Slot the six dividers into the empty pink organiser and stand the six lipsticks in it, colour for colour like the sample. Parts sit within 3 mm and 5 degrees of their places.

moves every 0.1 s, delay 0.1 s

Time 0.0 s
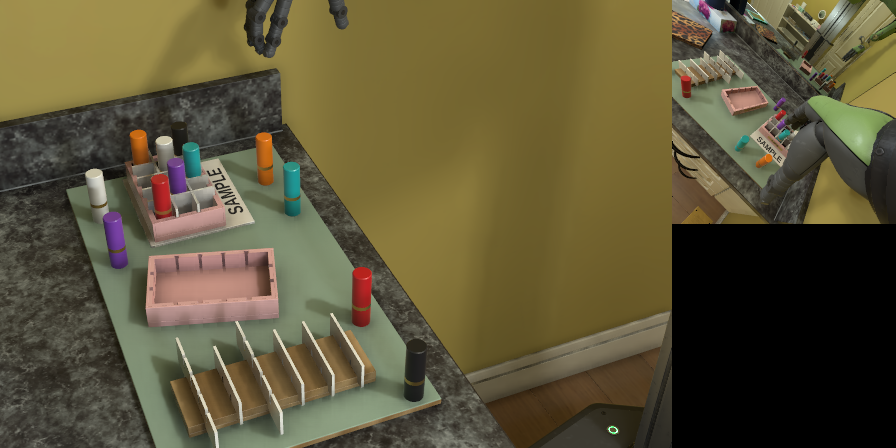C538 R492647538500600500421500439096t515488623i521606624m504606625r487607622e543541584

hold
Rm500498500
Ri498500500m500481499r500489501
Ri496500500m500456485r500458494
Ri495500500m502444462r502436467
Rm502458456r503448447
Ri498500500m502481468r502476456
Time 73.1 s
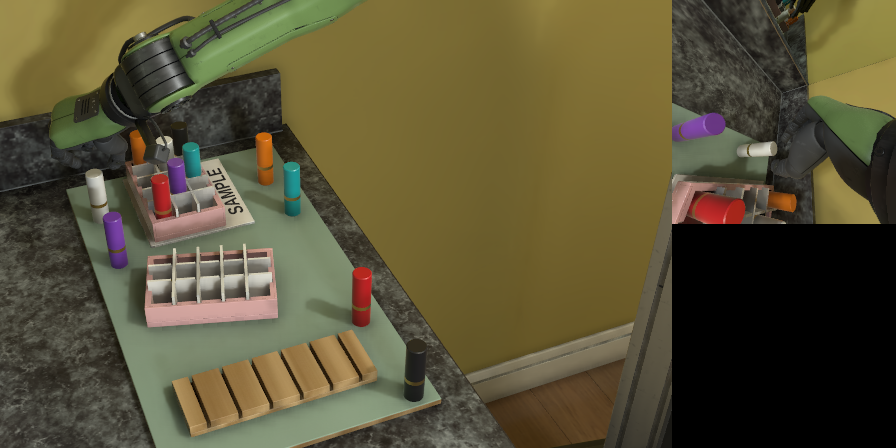C538 R425681515495586550400497495016t515525625i515569626m507543574r490540566e516605505

R499512499500492500500t500505500i500494500
R500506500500496500500t500504500i501494500
Rt500504500i501494500
Rt500502499i500496499
R500500500t501506498i501493497m500500497r500500498
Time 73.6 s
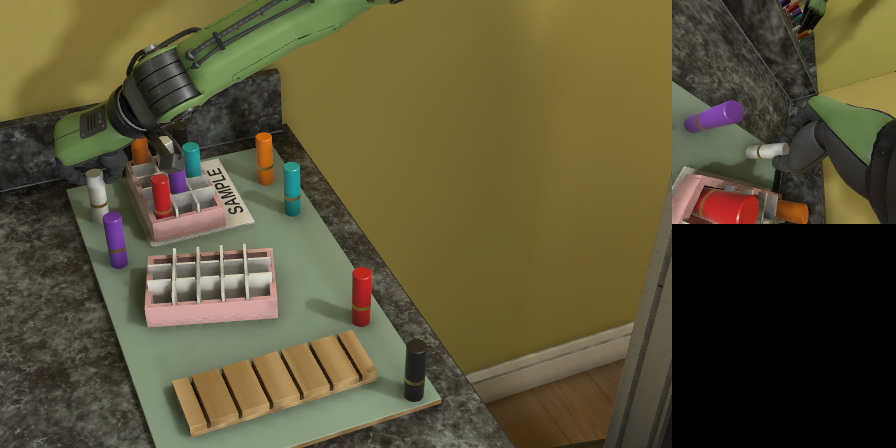C538 R425686514490587549401496485008t515529625i516563626m507543574r490540566e516606502

Ri501494498r500500497
Rt501508498i501493498m500500497
Rm500500497r500500497
Rm500500497r500500497
R500497500500501500500
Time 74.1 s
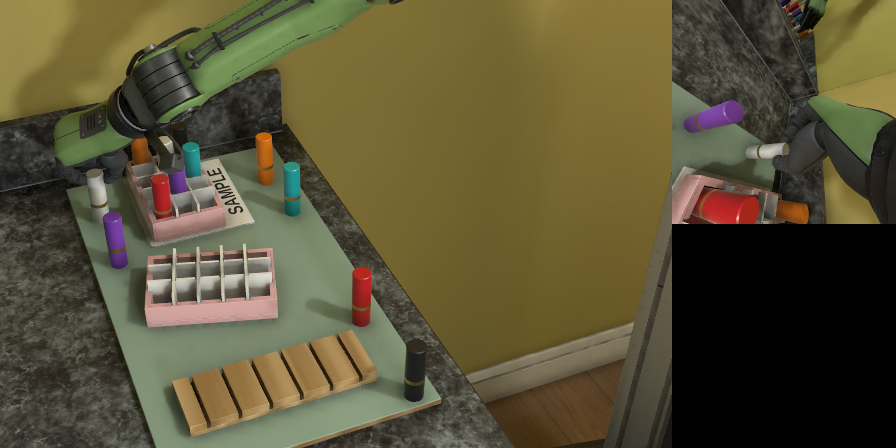C538 R425686514490587549401497485008t515530624i515562625m507544570r490540562e516606502

R500494500500503500500m500500497r500501498
R500491500500505500500
R500487500501506500500
R498479500503505501500
R496470499506502501500
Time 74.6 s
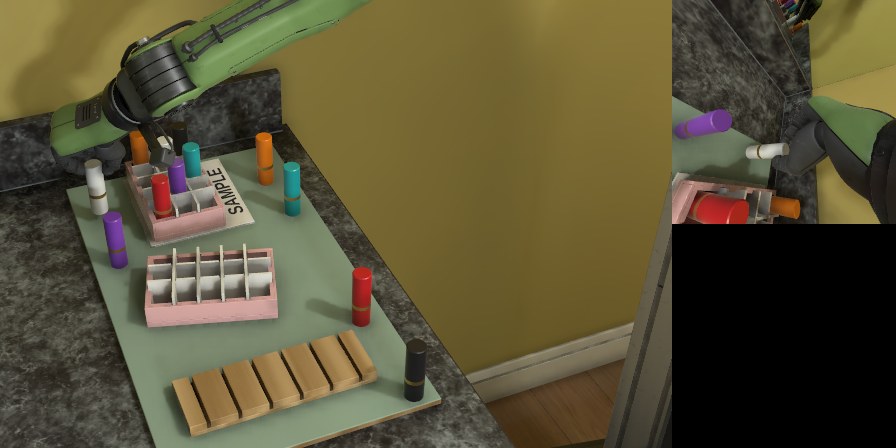C538 R424681514493586551400496493008t515530624i515562625m507544567r490541560e516605504

R499464495508499501500
R504461489509496502500
R511468481507491503500
R516477474505486503500
R520487471503483502500
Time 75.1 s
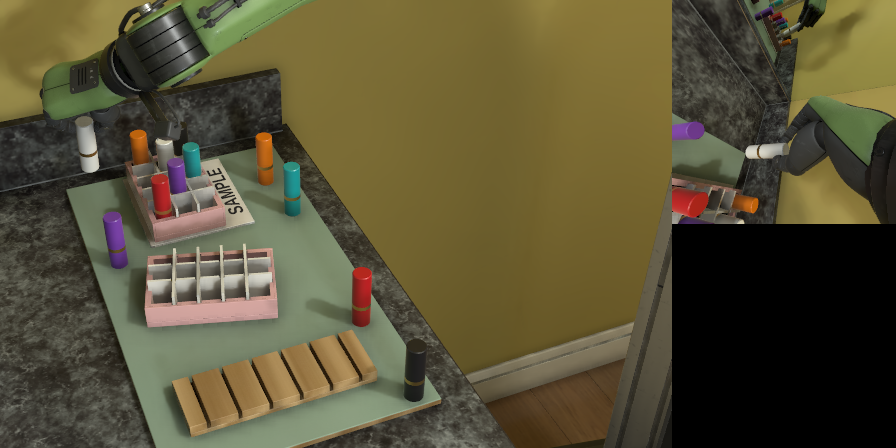C538 R427661507482577561402493480008t515530624i515562625m507544567r490541560e518600520

R522493470501482501500
R525497469500482499500
R527499468499482498500
R530502468498483498500
R533504468497483497500
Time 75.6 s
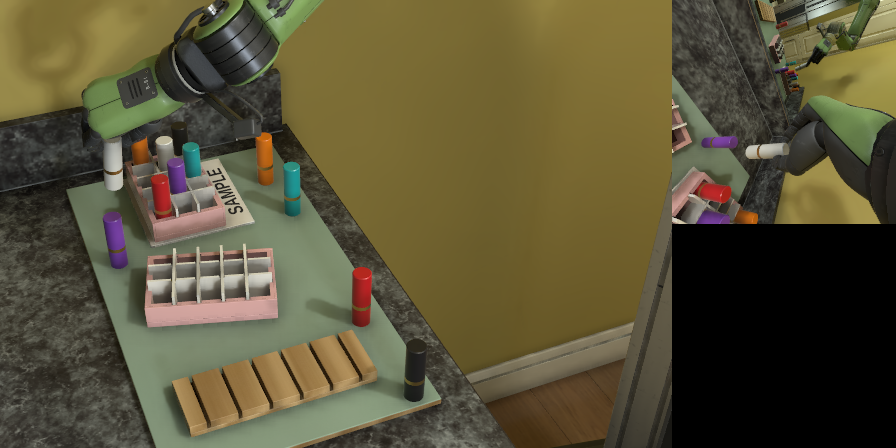C538 R439659492464577553413493452008t515530624i515562625m507544567r490541560e521595530

R535508469496483496500
R535512472495484495500
R530520479494487494500
R523526487495491494500
R514525495497495496500
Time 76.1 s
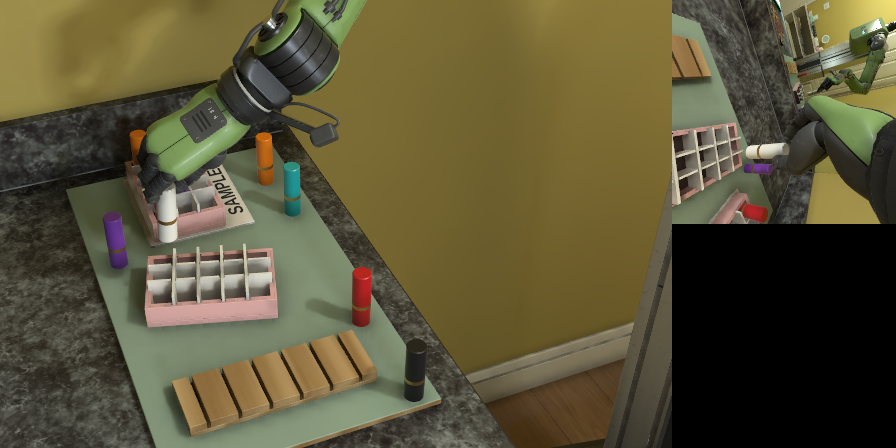C538 R456666477459584535429495430008t515530624i515562625m507544567r490541560e525594536

R507519498498497497500
R503511500
R501504500
hold
hold
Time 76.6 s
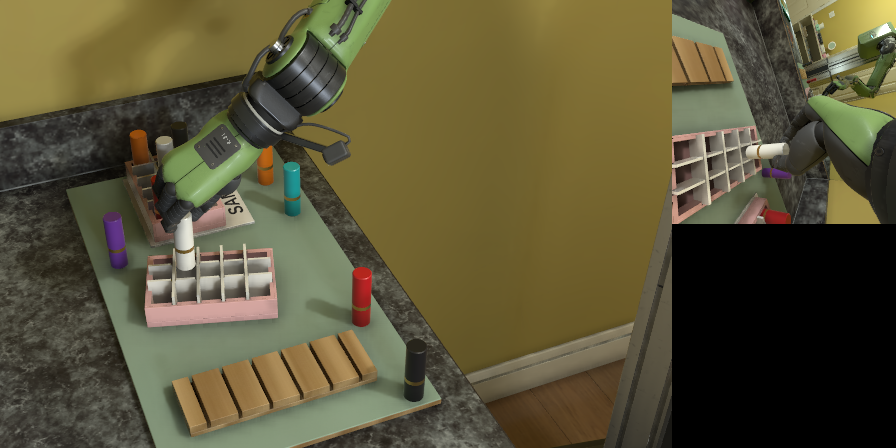C538 R458673476460586532432496427008t515530624i515562625m507544567r490541560e530600535

R499500500500506499500
R498501499501511499500
R498503499
R499504499
R500505500500498500500
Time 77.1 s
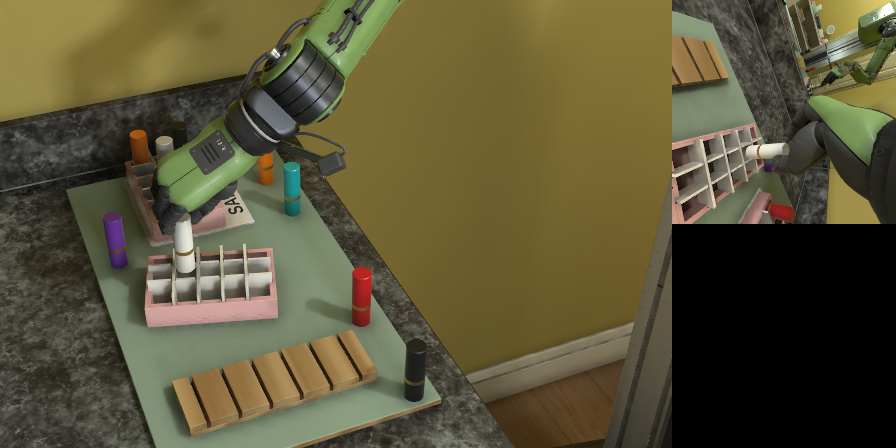C538 R458674476465586536425497434008t515530624i515562625m507544567r490541560e531604532

R500506500500497500500
R500509501500496500500
R500511500500495500500
R501513500500495500500
R500513500500495500500
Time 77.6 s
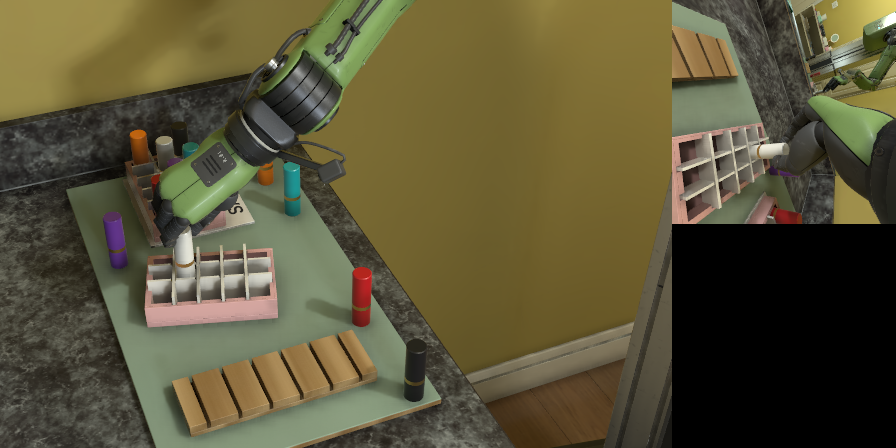C538 R458679476463586534430498429008t515530624i515562625m507544567r490541560e532606531

R500512500500496500500
R501509500500497500500
R501505500
hold
hold
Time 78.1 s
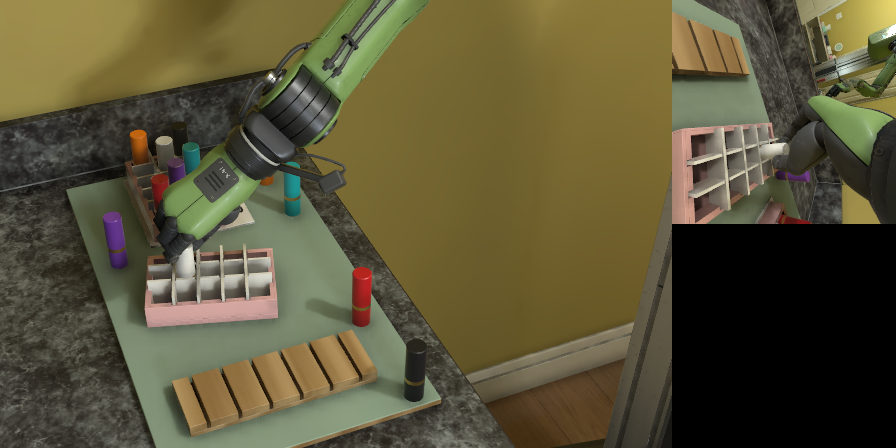C538 R458684476461587532434498425008t515530624i515562625m507544567r490541560e534609530

Rt501505499i501495499r500501499
Rt500502500i500498500r500500499
R500500500t500499500i500501500r500499500
Rt500498500i500502500r500499501
Rt500497500i500503500r500500501
Rt500496500i500504500
Rt500495500i499507500m500500502r500500503
Ri500506500m500499504r500499504
Rm500498504r500499505
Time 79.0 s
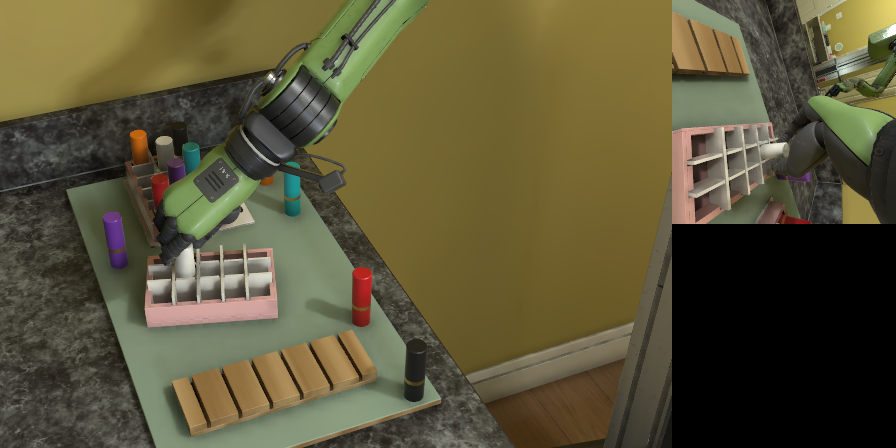C538 R458684476461587532434498425017t515524624i515569626m507544568r490541561e534609530

Rm500499504
Rm499501504r500500502
hold
hold
hold
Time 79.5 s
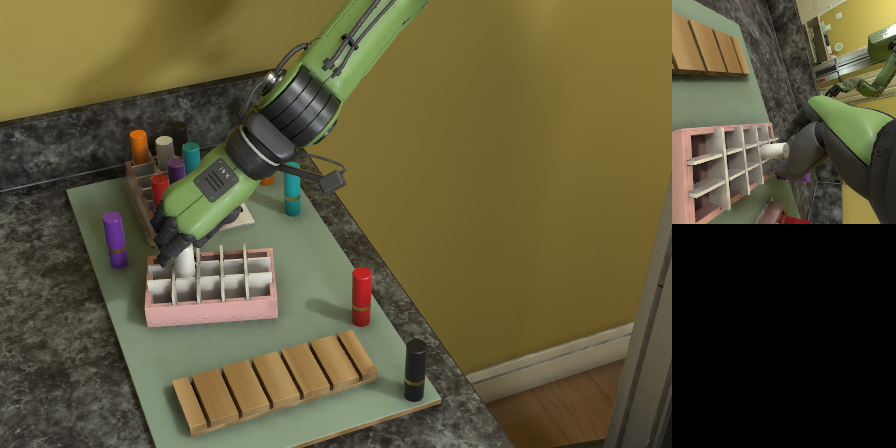C538 R458684476461587532434498425020t515523624i515572626m506543574r490540566e534609530

hold
R500497500
R500494500500501500500
R500490500500503500500
R502488499
R510488494503495501500
R521489487506487501500
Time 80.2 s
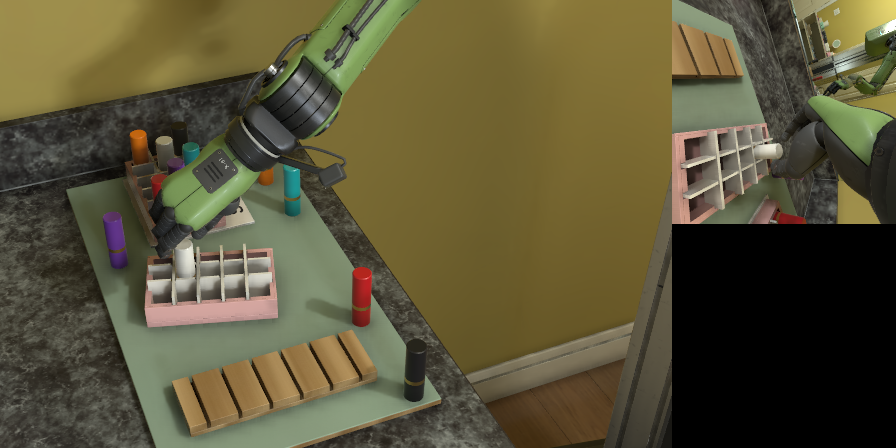C538 R458680476462586533432497427020t515523624i515572626m506543574r490540566e533606531

R531493481506483501500
R538497476505482500500
R543499473503482500500
R546499472501483499500
R547500472499485499500
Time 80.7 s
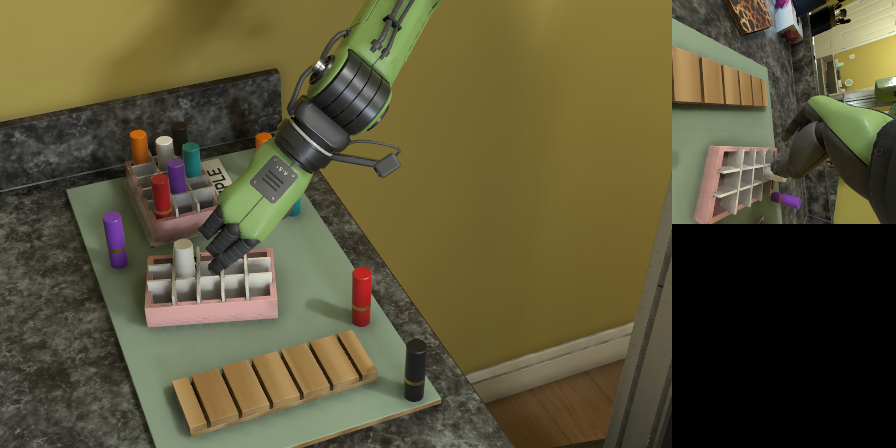C538 R475676464451583527456504410020t515523624i515572626m506543574r490540566e538608535

R548500472497487499500
R549501474497488498500
R549501475496490498500
R549501476496492498500
R548501477496493498500
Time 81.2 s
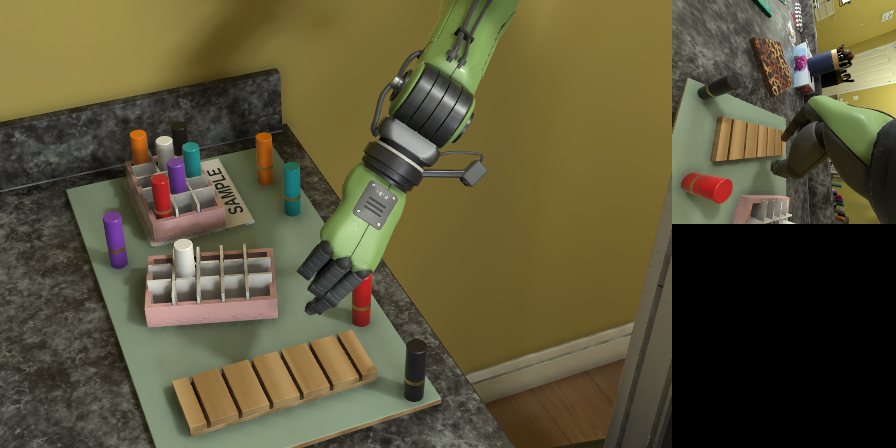C538 R500676449448585512479501402020t515523624i515572626m506543574r490540566e555618533

R545501479496495498500
R540502483497496498500
R531505489499496499500
R521506495500496500500
R511504498
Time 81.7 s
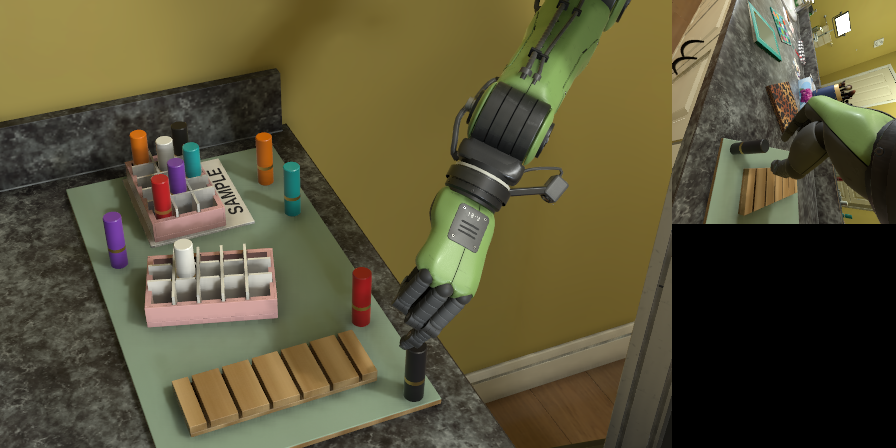C538 R522677438450587502490496401020t515523624i515572626m506543574r490540566e577626526

hold
hold
hold
R498511499t500505500i499493500
R496520498
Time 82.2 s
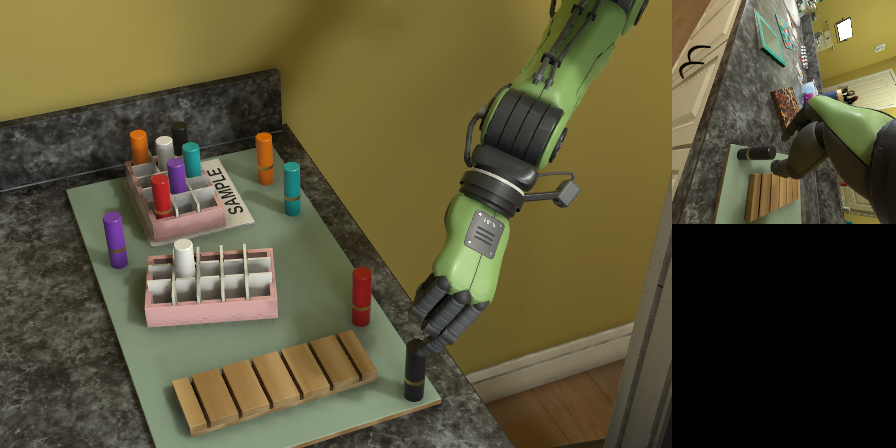C538 R524680437450587501491496400019t515523624i515571626m506543574r490540566e581627525

R497518499t500505500i500493499
R499512500t500504500i501492499
R500506500t500504500i501493500
Rt500504500i500495500
R501500500t500503499i500498499
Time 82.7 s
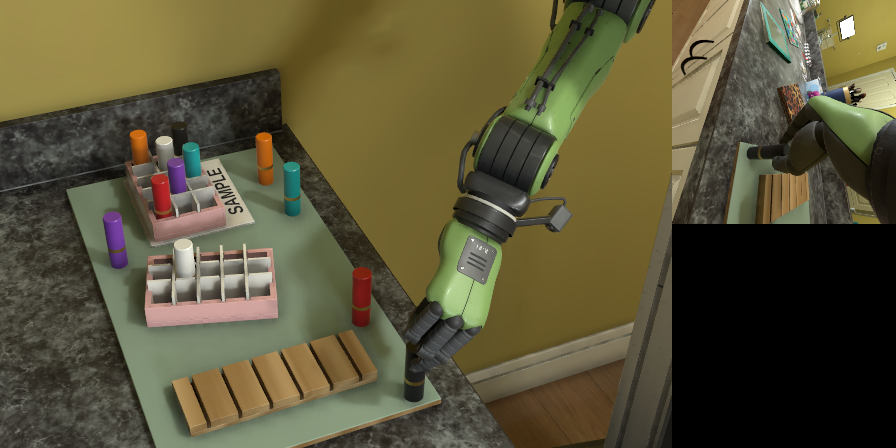C538 R523686437450587501491496400009t515528625i515562626m506543574r490540566e581628523

Rt501506498i501495497m500500497r500500498
Rr500500497
Rt501508499i501493499
Rm500500497r500500497
Rm500500497r500500497
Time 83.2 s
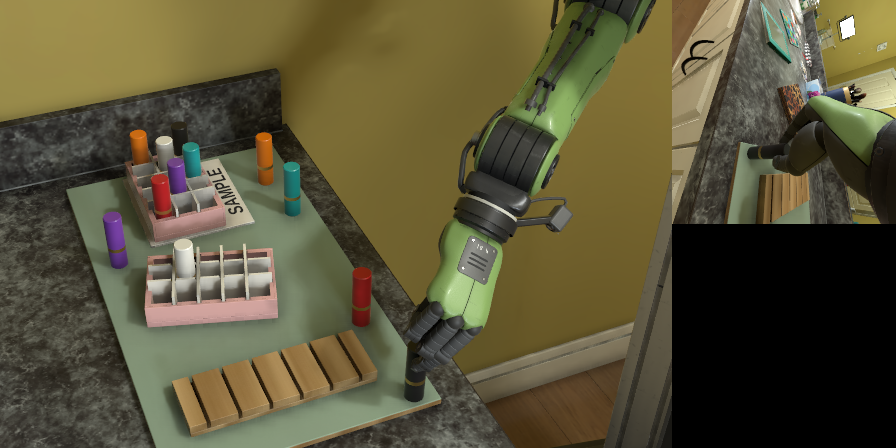C538 R523686437450587501491496400008t515530624i516562626m506544571r490540563e581628523

R500498500
R500495500t501507498m500500497r500501498
R500491500
R500487500
R499479500499501500500
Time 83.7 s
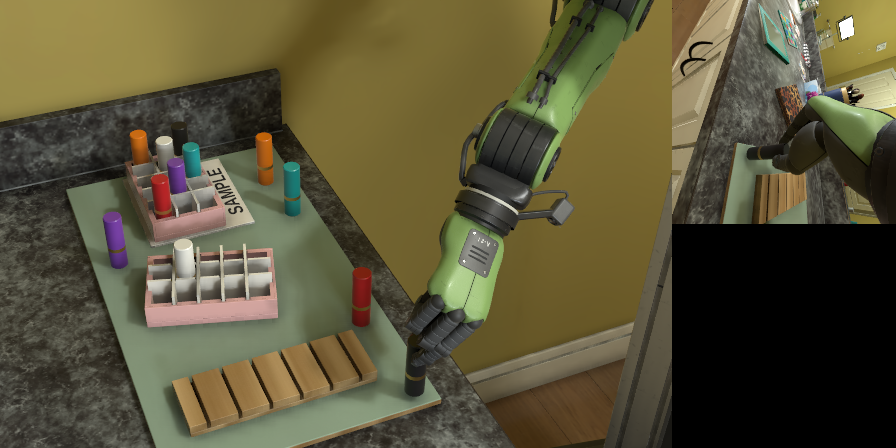C538 R524683437450587501491496400008t515530625i516562626m506544567r490541559e581627524

R496471500
R488465503499502501500
R479462507500503501500
R469469513502504502500
R460479517505505504500
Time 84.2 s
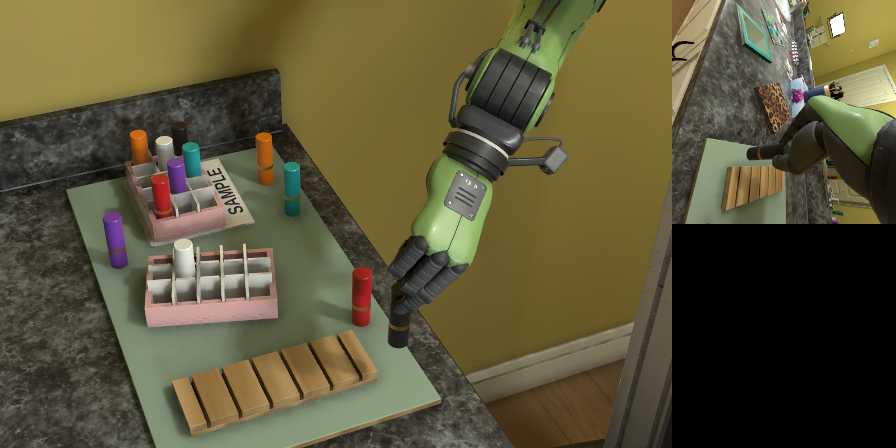C538 R517666439449586502487495401008t515530625i516562626m506544567r490541559e571624530

R456487519506506504500
R455491521507508504500
R455494523507510504500
R455495523506511503500
R456497524504513503500
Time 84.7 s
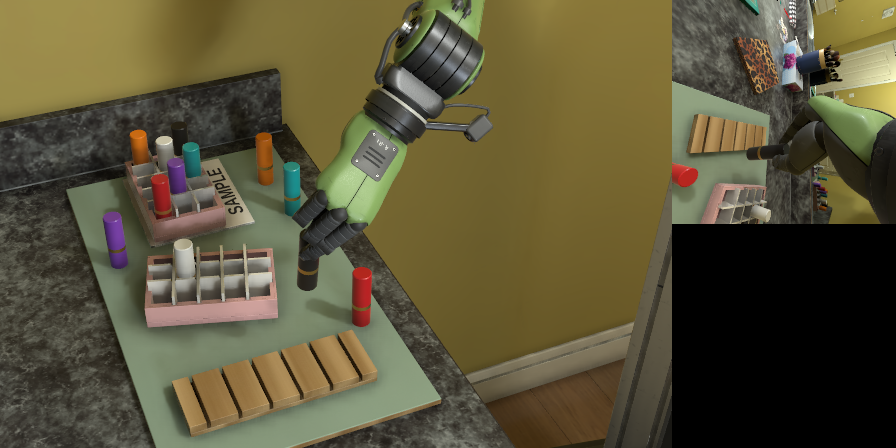C538 R493660452445581520473505404008t515530625i516562626m506544567r490541559e544610536

R456498525503515503500
R458499524502516503500
R460499524501517502500
R464500523499518502500
R467501522498517502500
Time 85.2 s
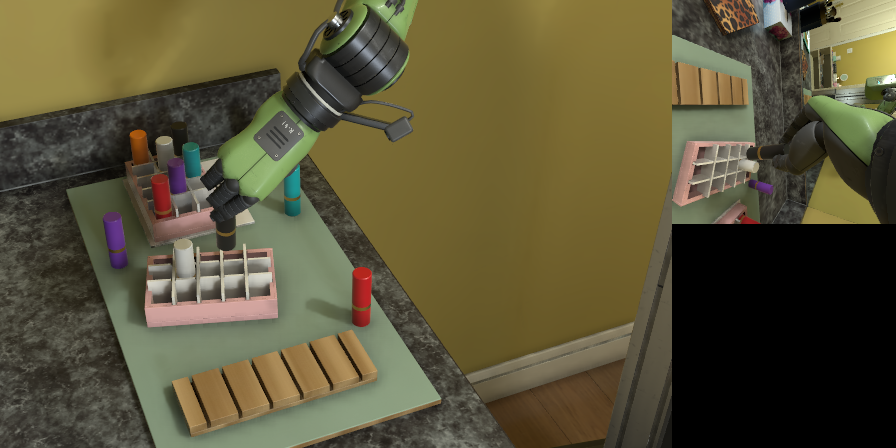C538 R471660466451578539446507416008t515530625i516562626m506544567r490541559e530599536

R469502521497517502500
R471503519496517502500
R474505518494516501500
R477508517494516501500
R481513514493515500500
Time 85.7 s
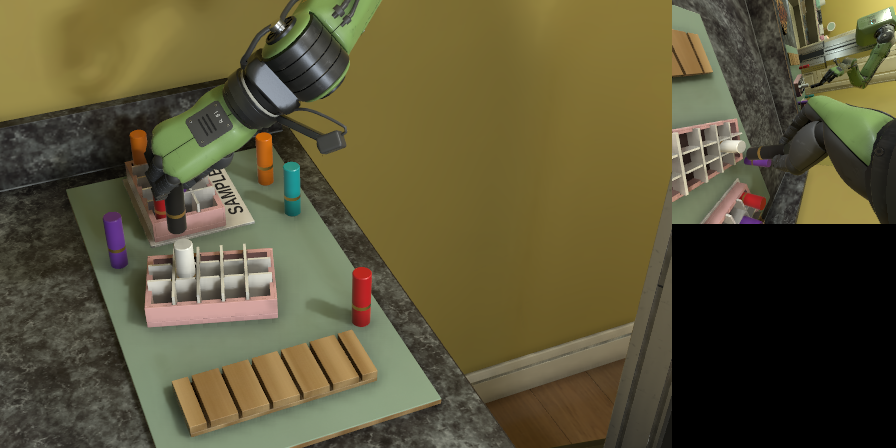C538 R456663478463581546422499438008t515530625i516562626m506544567r490541559e527599533

R485519510492512499500
R491520506494508498500
R496517503496504498500
R499509501
hold
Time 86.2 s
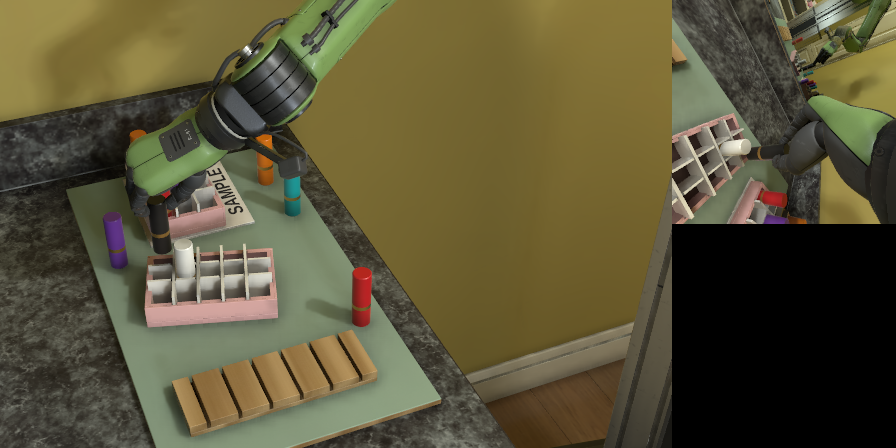C538 R451673482473586543412496452008t515530625i516562626m506544567r490541559e528605528

hold
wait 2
R500502500499501500500
R499503500499502500500
R499504500499501500500
R500504500500498500500
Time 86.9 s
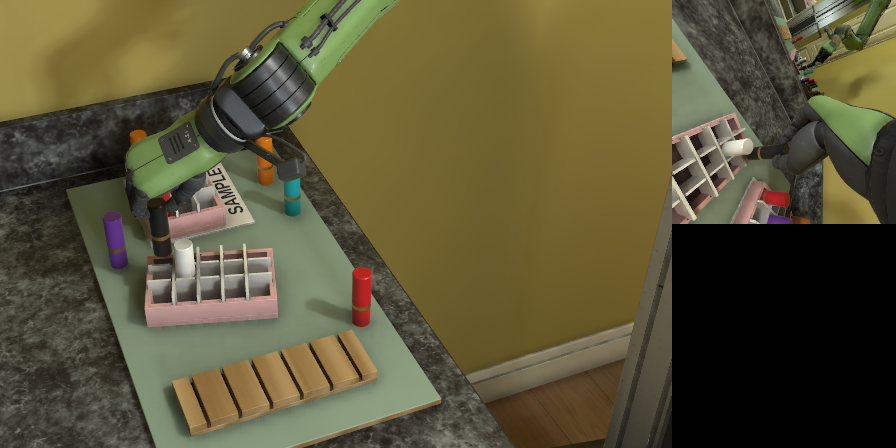C538 R450674482473587542412495453008t515530625i516562626m506544567r490541559e529606527

R500505500500497500500
R500506500500496500500
R501509500500494500500
R501511500500493500500
R500513500500493500500t501506499i501492498r500501499
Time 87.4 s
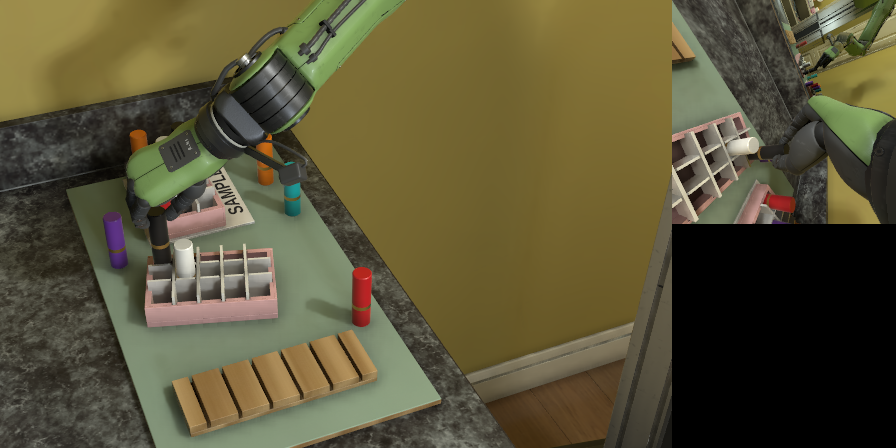C538 R450677482471587540415496447008t515530625i516562626m506544567r490541559e530607527

R501514501500493500500
R501512500500494500500
R501509500500495500500
R500505500
hold
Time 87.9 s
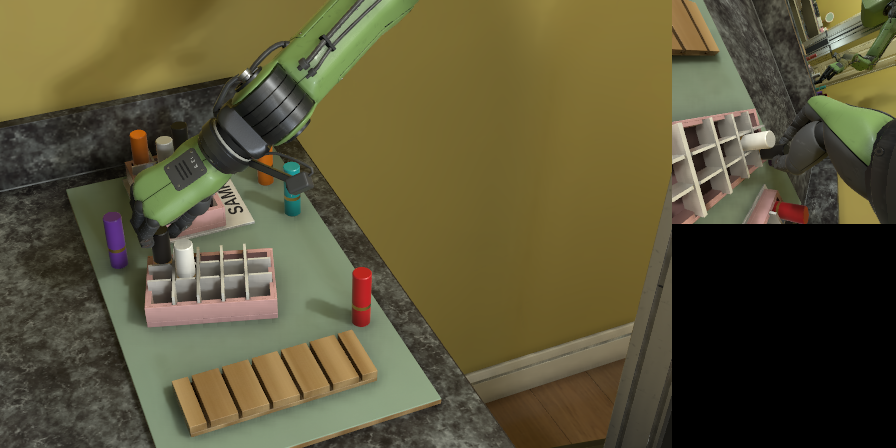C538 R450684482467587536422496438008t515529625i516561626m506544567r490542558e531609526

hold
Rt500504499i500497499
Rt501500500i500499500
Rt500498500i500502500
Rt501497500i500503500
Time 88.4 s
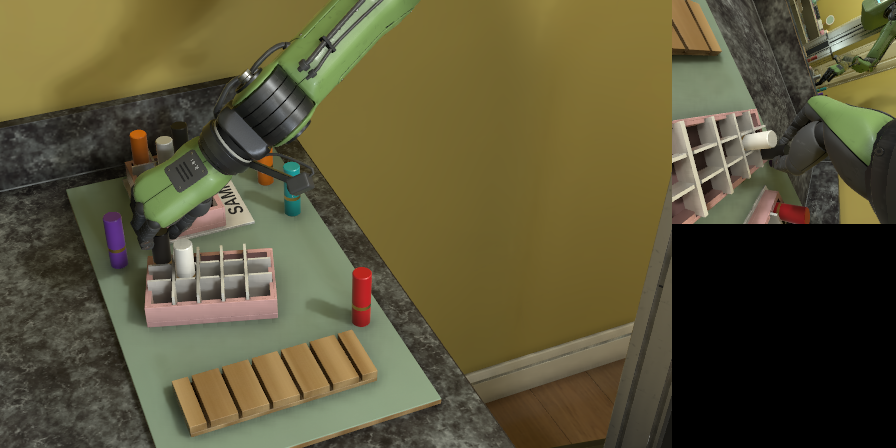C538 R450684481467587536422496437010t515528625i515562626m506544567r490542558e532609526

Rt500496500i499504500
Rt500493500i499509500m500500502r500499502
Rt500496500m500499503r500499504
Ri500505499m500498504r500499505
Rm500499504r500499505
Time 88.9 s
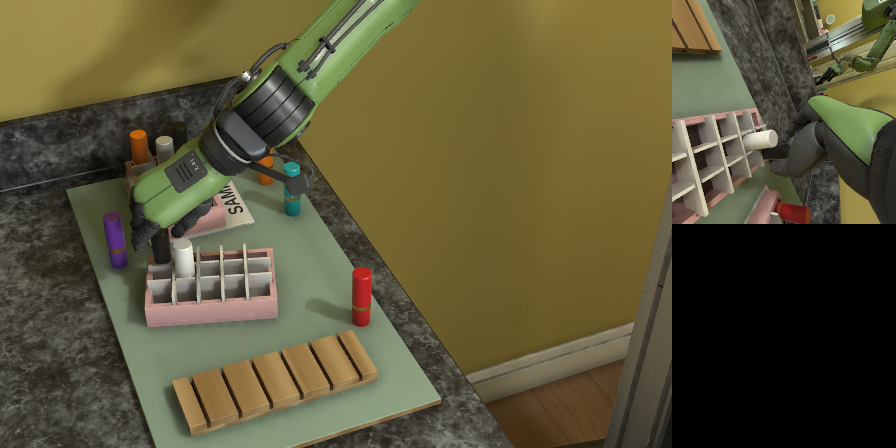C538 R450684482467587536422496437020t515522625i515571626m506543569r490541561e532609526

Rm500500502
Rm500500502
Rm500501502r500500501
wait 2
R500498500m500501501
R500495500500501500500
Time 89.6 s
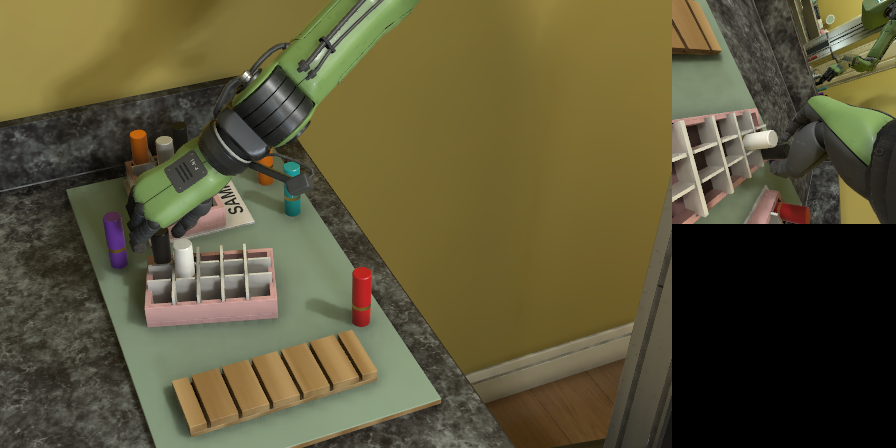C538 R450684482467587536422496437021t515522625i515572625m506543573r490540566e532609526

R500492500500502500500
R501489499500503501500
R505487504499506500500
R512487512496510499500
R521489523495514498500
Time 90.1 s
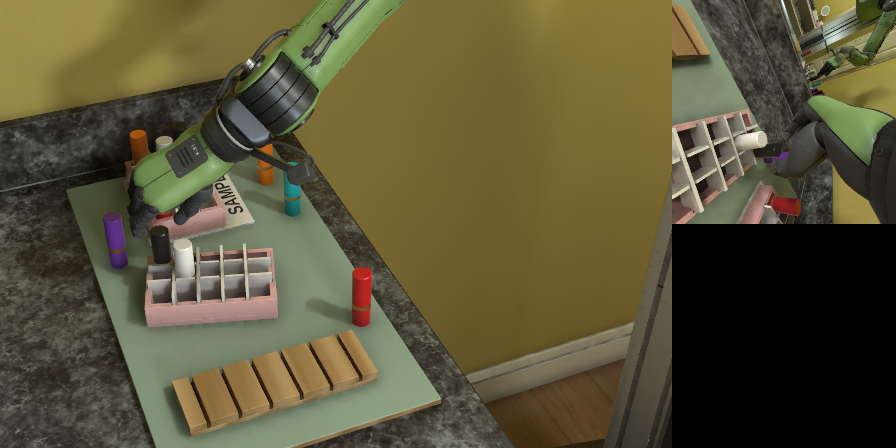C538 R452679483469588537418495444021t515522625i515572625m506543574r490540566e530606529

R529493533496516498500
R534497537498516497500
R536500538499515497500
R537501538499515498500
R538502538499516498500
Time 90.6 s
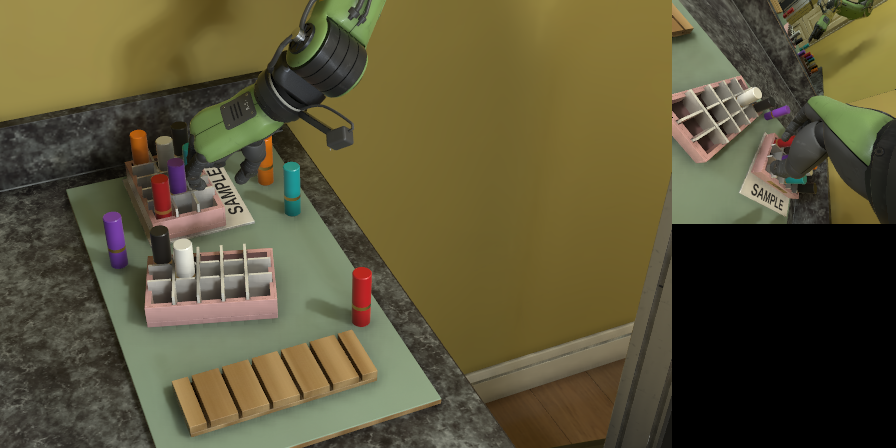C538 R469676502484591539405496469021t515522625i515572625m506543574r490540566e529590542

R537503535499516499500
R534503531498516499500
R528504524496515500500
R520507516495513501500
R512507509496510501500
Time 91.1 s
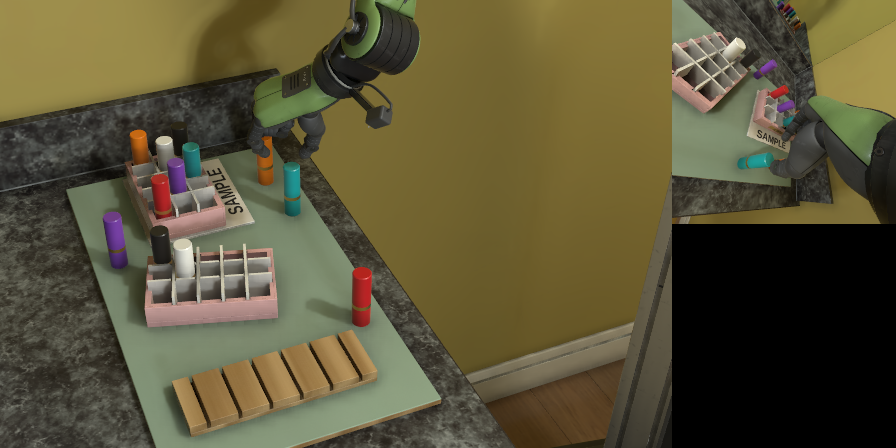C538 R486677517495593537400496498021t515522625i515572625m506543574r490540566e528578548

hold
hold
R501500500
hold
R500500500500500500500
R498505500500502500500t500507499i500496500
